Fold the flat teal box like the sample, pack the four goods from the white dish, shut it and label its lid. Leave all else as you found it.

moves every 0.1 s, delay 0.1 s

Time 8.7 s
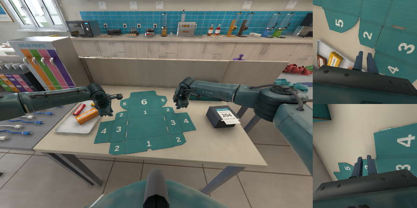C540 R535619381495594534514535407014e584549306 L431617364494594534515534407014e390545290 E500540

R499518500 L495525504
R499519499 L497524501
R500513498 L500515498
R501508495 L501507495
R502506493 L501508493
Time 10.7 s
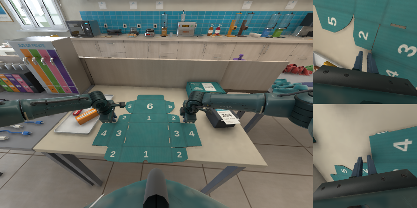C540 R543623357500594534499534406014e600547297 L437623359500594534501534406014e389548288 E500540

R487473483503500500540 L509476499496502489540e495490496
R479477473503500500540 L519479498495502487540
R474489465503500500533 L528488497494502487540
R472495463503500500500 L533495497494502487540
R471496462503500500500e488499508 L533496497495502487540
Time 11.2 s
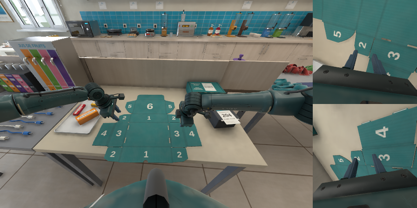C540 R533615344500592539499539408047e601544297 L446615358520595526504526403047e388546288 E500540

R471497462503500500500e481498511 L533497496495503488540
R471497462502500500500e478501512 L534497496495503487540
R472497463502500500500 L533497497494502487538
R471497462503500500500 L533497497494502487500
R471497462503500500500 L533497497495502487500e511507508
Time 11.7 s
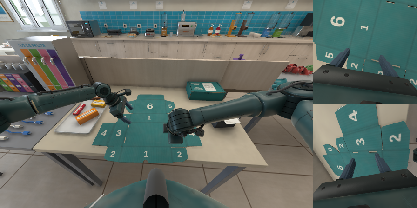C540 R517612323500590544499544410058e591544303 L465613356543589515504514401092e393550292 E500540

R471497462502500500500 L533498496495502487500e511508507
R472497463502500500500 L533498497495502488500
R472499463503500500500 L532500497495502488500
R475508467503500500500 L526508498495502487500
R480516474502500500500 L519516498495502488500
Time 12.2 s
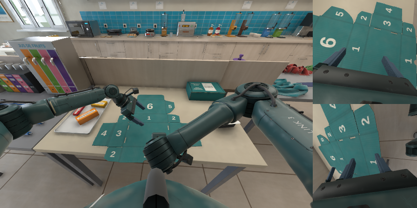C540 R501611302500587549499549413058e569548310 L483613354564577505503504400107e399557296 E500540

R489512486501500500500 L510512499497501492500
hold
L500500500
hold
R500501500
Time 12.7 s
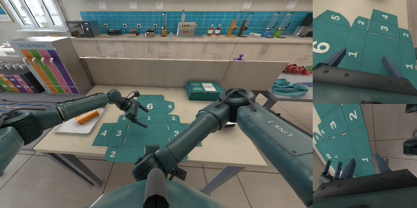C540 R497615297501587550499550413058e559553310 L487617354571570501502500400107e402564296 E500540

hold
R500500500
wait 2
R500519506 L497512503500501500500
R501536512500499500500 L495523506
R501536518 L497523504
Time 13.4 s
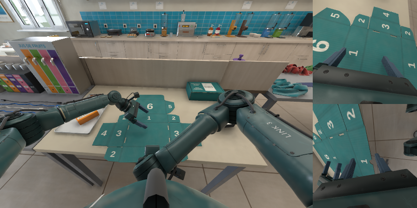C540 R497621299501587550499550413058e559555310 L485620355571571500501500400107e403565296 E500540

R500527519 L500517501
R500515514 L500514500
R500504509 L500517500
R500493507 L499518499
R500484505 Le501501501
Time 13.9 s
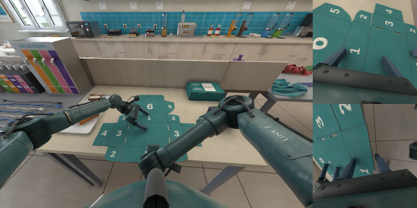C540 R497630306500586550500550414058e562559309 L486625357573569501501500400107e406569296 E500540

R500478506498500500500
R500476510496500500500
R500478515493500500500
R500481519490500500500
R500485522488500500500
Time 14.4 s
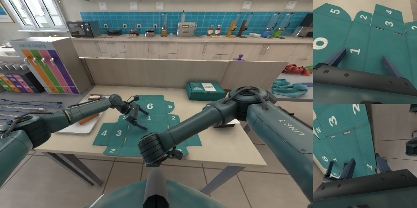C540 R497619310500591542500542409059e566552310 L486624357573568501501500400107e406568297 E500540

R500489524487500500500
R500493524486500500500
R500495524485500500500
R499499525484500500500
R499502524485500500500
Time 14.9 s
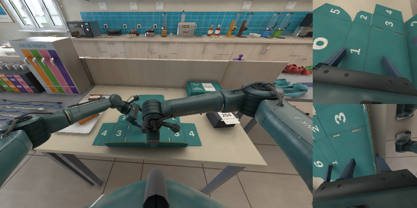C540 R497614321500599517500517401058e571548310 L486624357573568501501500400107e406568297 E500540

R499504522488500501500
R499506521492500501500
R499508521
R499511522499500500500
R500515521
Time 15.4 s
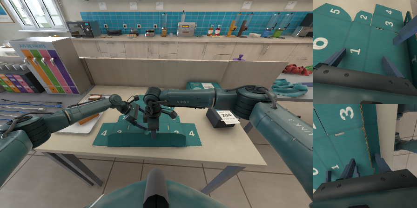C540 R497617332500600499501499400058e568551310 L486624357573568501501500400107e406568297 E500540

R500517518
R500518515
R500520515
R501520514
R501520513
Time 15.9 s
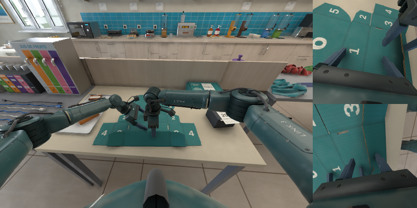C540 R497620336500600496501496400061e565553311 L486625357573569501501500400107e406568298 E500540

R501520513
R501521513
R500521513
R500521512
R500520512
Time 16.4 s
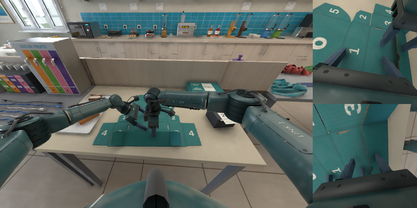C540 R497623337500600495501495400060e565554311 L486624357573569501501500400107e406568298 E500540

R500517510
hold
hold
hold
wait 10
R500499503
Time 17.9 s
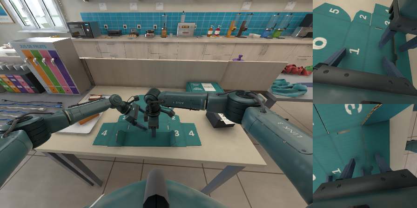C540 R497623337500600495501495400060e564555311 L486624357573569501501500400107e406568298 E500540

R501482495
R505469485
R511465475
R521473467e532481495
R530482462e536484492
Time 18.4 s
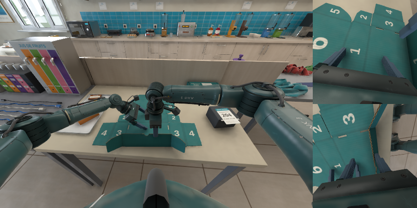C540 R501610327500600500501500400058e572548310 L486624357573568501501500400107e406568297 E500540

R532490457
R531496455
R529501455
R527507456500500499500
R524520463
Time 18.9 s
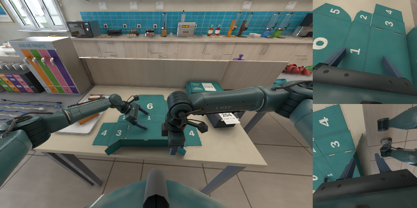C540 R518606301500600501500501400058e593544302 L486624357573568501501500400107e406568297 E500540

R521534471
R517541485
R515540499
R517526520
R518511537
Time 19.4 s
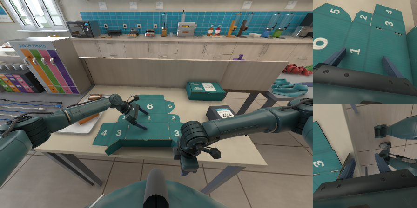C540 R527623294500600500501500400058e600553298 L486624357573568501501500400107e406568297 E500540

R511503547e504492498
R500501549e491493507
R486501542
R475500531
R468500518
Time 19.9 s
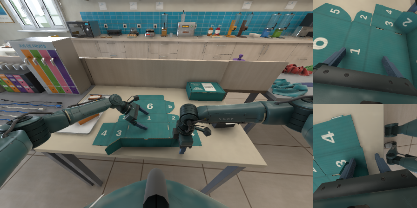C540 R528625317500600500500500400058e599551298 L486624357573568501501500400107e406568297 E500540

R466501508
R467501497
R470501489
R475501484
R480501485
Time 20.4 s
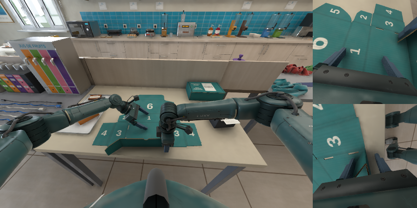C540 R510625317500600501500501400058e584553306 L486624357573568501501500400107e406568297 E500540

R479501503
R475501520499500501500
R475500513
R479498496
R487498492
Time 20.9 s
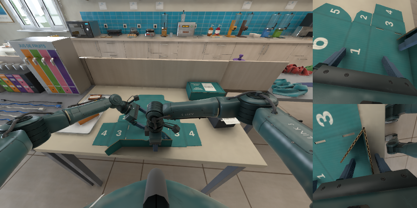C540 R498624318500600500500500400058e572555309 L486624357573568501501500400107e406568297 E500540

hold
hold
hold
hold
hold
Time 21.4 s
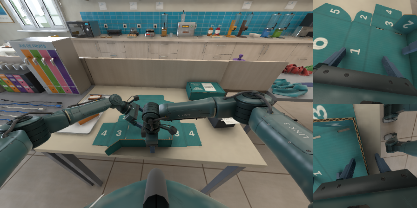C540 R496624316500600500500500400058e570555309 L486624357573568501501500400107e406568297 E500540

R500502502
hold
hold
hold
R500501502500500500460 L498505497500501504477
R500501502500500500460 L497492496499500503500
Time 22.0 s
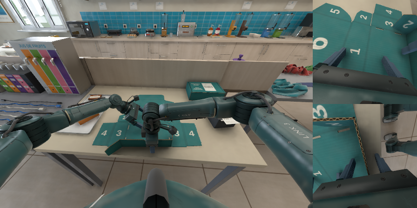C540 R496624316500600500500500400058e570555309 L486624357573568501501500400107e406568297 E500540

R500501501500500500460 L495485496494495499500
R500500499500500500460 L492482496490491496500
R500500499500500500466 L490485494487490495500
L489487494486489494500
L490487494486489494500
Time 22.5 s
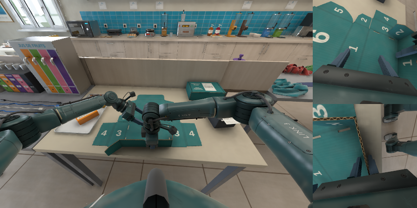C540 R496624316500600500500500400016e570555309 L482618354575566499511486402084e400565294 E500540

L490487494486489494500
R503500494 L490487494486489494500
R506498486500500501500 L489487494486489494500e486495490
R511497477500500503500 L489487494486489494500e487494491
R516496469500500504500 L489487495486489494500
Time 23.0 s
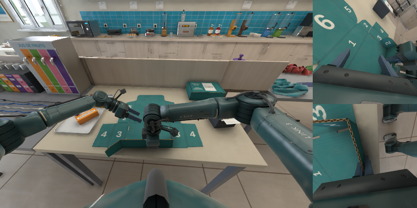C540 R497624313499600500500500400002e572555308 L476610350582557499528458414084e393564288 E500540

R519494462500500505500 L488488496486489494500
R520492459500500506500e531497491 L487489498486490494500
R519491461499500507500 L486490501486490494500
R516493468499500506500 L485491503486489494500
R509497482 L484493505486489494500
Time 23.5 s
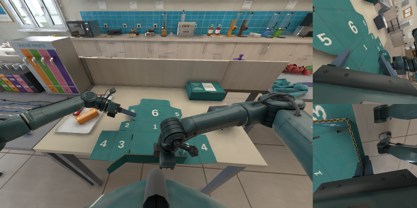C540 R507619293489599501501501400002e587554304 L469603349588547503538434435084e387562283 E500540

L485495508486489494500
R500500500 L485497510486489494500e497505494
R500500500500500501500 L486498510487489494500e499510494
L486499511487489494500e500510495
L486500512486489494500e501510496
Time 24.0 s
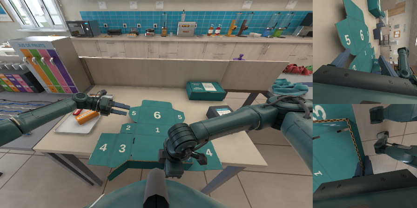C540 R510618288487599500500500400002e590554302 L461600353591539511540416464084e384564279 E500540

L487501512486489494500e502512496
L487503512486489494500e503513497
L489507511486489494500e503512496
L492513510487489495500e504514496
L500525507491492496500
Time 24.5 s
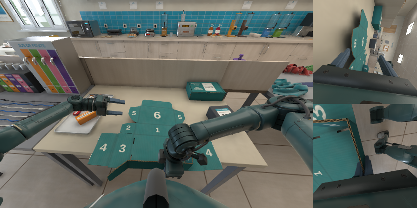C540 R510619288486599500500500400002e591554302 L454602360592533521534406496084e385570277 E500540

L509534504495496497500
L520523505498498499500
L530507508
L538500510
L540500511
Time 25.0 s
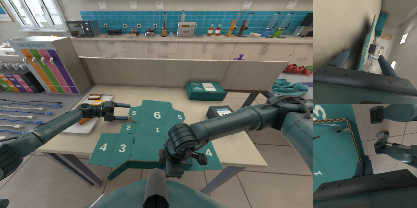C540 R510619288486599500500500400002e591554302 L461613363592531526530405508084e392578279 E500540

L534500509e516501515
L525499506501501500500
R499502500500500499500 L513496501506503499500
R498505500500500497500 L504493497511505497500
R498507500500500496500 L499493495513507496500
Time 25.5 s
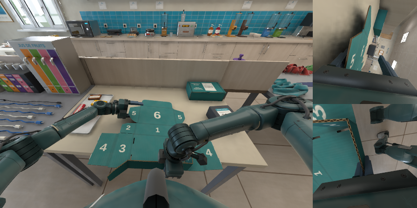C540 R509619288488599500500500400002e588555303 L477612367593528524529404501084e400581285 E500540

R499507500500499496500 L499493495513508496500
R499506500499499495500 L500492495511507497500
R499507500499500495500 L501491496508507499500
R499507499500499495500 L501491497507507500500
R500507499500499495500 L501490497507507500500
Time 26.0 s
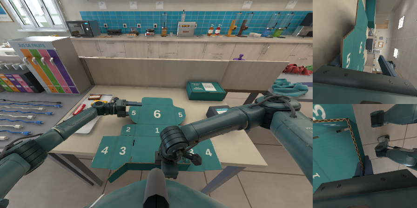C540 R509622289495600500500500400002e584556305 L477608364597520517523405480084e402583285 E500540

L500490496507507500500
R500502499 L500490496507508500500
R500501499498499499500 L500491495507508500500
L500491495507507500500
L500491495507507501500
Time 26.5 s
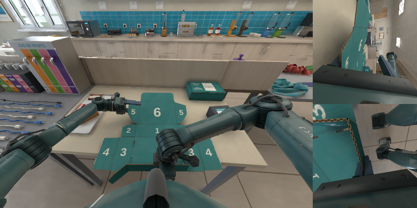C540 R509624289499600502500502400002e581556306 L477603362598518505518409463085e404581288 E500540

L500491496507507501500
L499491495506507501500
L499491495506507501500e500491506
L499491495507508501500
L500491494507508501500
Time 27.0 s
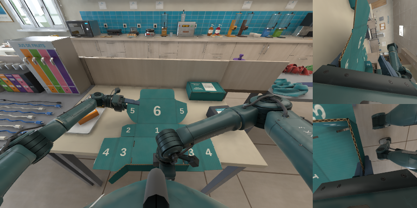C540 R509624289499600502501502400002e581556306 L476598359598519495515414451085e405578290 E500540

L500492494506507501500
L500492493506508501500
L500490490509510503500
L500489487510511504500
L499492490507508503500
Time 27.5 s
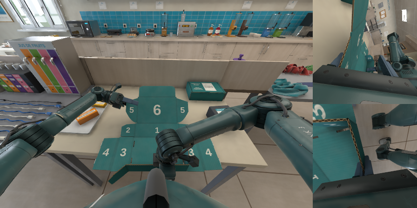C540 R509624289500600502501502400002e581556306 L476593356595524482508422438085e406574293 E500540

hold
hold
hold
L501499499502506502460
L501499498505512504460
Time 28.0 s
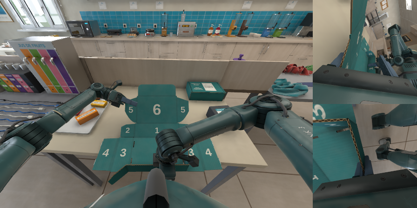C540 R509624289500600502501502400002e581556306 L476592353593528476505426433085e405573294 E500540

L502498496508512507460
L503497492510510509460
L504495489512509510460
L505494488513507509460
L505494488513506509460e488487498
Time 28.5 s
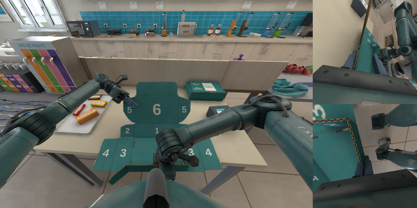C540 R509624289500600501501501400002e581556306 L477590349581547466501440420041e408567298 E500540

L505495487513506509463
L504494486514504507500
L503494483515503505500
L501494480515501502500
L501494476515501501500
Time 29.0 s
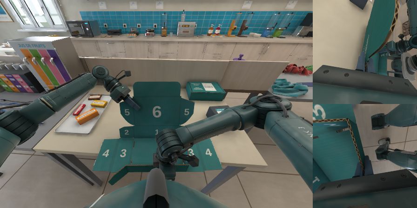C540 R509624288500600501501501400002e581556306 L479587342571566476501465406003e400562295 E500540

L501495474514501500500
L501497474512501500500
L501498476507501500500
L501499478
L501503474
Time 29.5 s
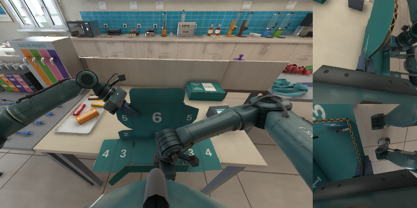C540 R509624288500600500501500400002e581556306 L479584329571570494502490401002e386561283 E500540

L502509469e490500488
L502515468e490501487
L502519471
L502515480
L502507493
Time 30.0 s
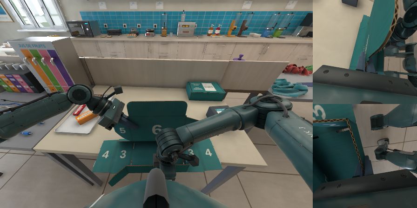C540 R509624288500600499502499400002e581556306 L479590317571570495502491400002e381561276 E500540

L501494508
L501486521
L501486528
L501491529
L501495519
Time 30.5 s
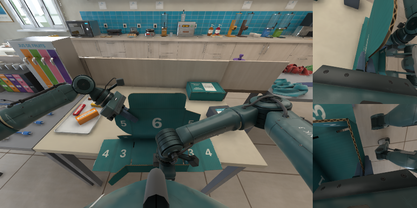C540 R509624288500600500501500400002e581556306 L480585325571570492501488401002e385561281 E500540

hold
hold
L500500501
R500500500499500499511
R500498500
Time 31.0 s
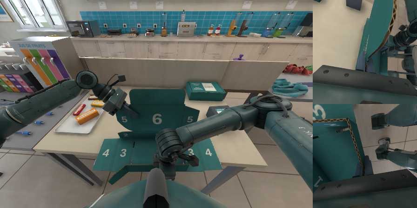C540 R509624289500600501501501400003e581556306 L480584329571570491501487401002e387561284 E500540

R500492500
R500477500
R501463500501499500500
R501461500504493502500
R502466504508487503500 L500500501
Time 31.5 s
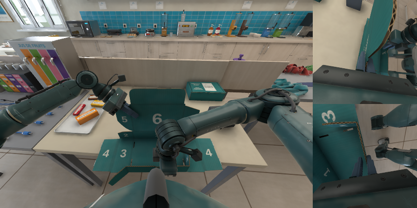C540 R509613289500600502503502400014e581551306 L480584329571570491501486401002e387561284 E500540

R507475514510485503500 L498499507500501500500
R512485523510485503500 L495499515500502500500
R515494529510484503500 L491500527500503501500
R517499531510484503500 L488500538500504501500
R517500531510485503500e533496482 L486500546501504500500e522493522
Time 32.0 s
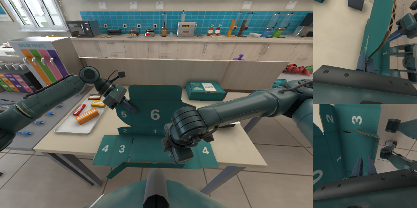C540 R514603299490598519531521407013e592543303 L477584337570570487497485401002e391561287 E500540

R517500531510484503500e532496480 L484500550501504500500
R516500531510484503500 L485500547501504501500
R516500531510485503500 L487501542501504501500
R517500531510485503500 L490501532501503500500
R517500530510484503500 L494501520
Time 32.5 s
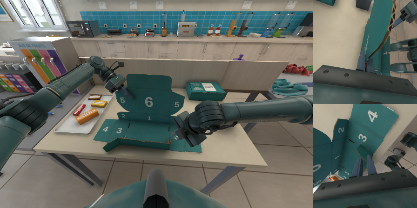C540 R523603316477592532554540425013e609542291 L469584362569570481488485402002e407556300 E500540

R516500530510484504500 L497502509
R516500530510484504500 L499503503501500500500
R516500531510484503500
R515500531510484503500
R513501532510484503500 L500501500501500501500
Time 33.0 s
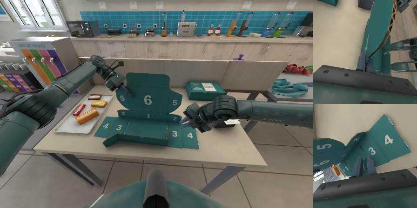C540 R532603334460583539569556453013e620544279 L468585365569570481487486402002e412555303 E500540

R511502532510484503500e502501497
R508503533510484503500e499500502
R505504535510485503500 L499500501
R503509538508488503500
R500516538505493502500
